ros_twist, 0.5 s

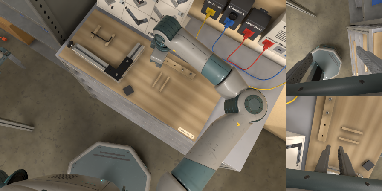R 622 -207 941, 0 0 -100, -95 30 0, 23. L 421 331 1040, 0 0 -100, 91 -42 0, 128. Base. Camera 240 -182 1867, 24 2 -97, 15 -99 1

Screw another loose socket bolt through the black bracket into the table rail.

right_twist: {linear: {x: 0.004, y: -0.094, z: 0.001}, angular: {x: 0.01, y: 0.00, z: 1.95}}
right_gripper: {position: 0.023}
left_twist: {linear: {x: 0.000, y: -0.001, z: 0.000}, angular: {x: 0.00, y: 0.00, z: 0.00}}
left_gripper: {position: 0.128}
cmd_vel: {linear: {x: 0.000, y: 0.000}, angular: {z: 0.000}}
